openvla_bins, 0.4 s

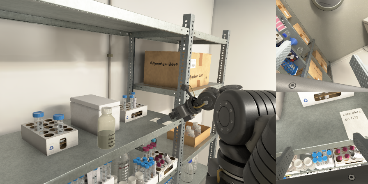R 129 113 871, -65 43 63, 63 -16 76, 110. L 140 237 302, -4 98 18, 10 19 -98, 110. Camera 326, 4 -98 -18

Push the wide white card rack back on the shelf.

done
